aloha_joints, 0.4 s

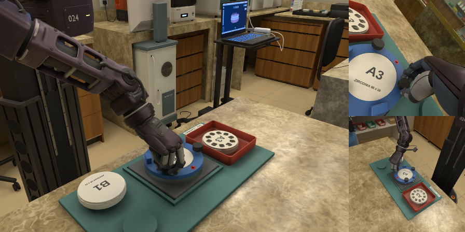R joints 88 56 -126 106 29 -42 88, 499 -242 63, -1 0 -100, 100 -1 -1, 14, tips 7 26 103, 21 52 104, 5 52 104, -8 34 52, -18 33 46. Torso joints 774. Base. Camera 700 -678 427, -34 82 -45, 92 39 0
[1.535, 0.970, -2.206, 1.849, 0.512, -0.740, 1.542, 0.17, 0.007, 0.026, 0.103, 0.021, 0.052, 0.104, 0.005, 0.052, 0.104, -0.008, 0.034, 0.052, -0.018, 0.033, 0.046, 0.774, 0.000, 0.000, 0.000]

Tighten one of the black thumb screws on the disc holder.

[1.417, 0.932, -2.037, 1.878, 0.528, -1.078, 1.798, 0.00, 0.021, 0.066, 0.078, 0.016, 0.030, 0.095, 0.004, 0.034, 0.095, -0.008, 0.034, 0.049, -0.018, 0.033, 0.044, 0.774, 0.000, 0.000, 0.000]
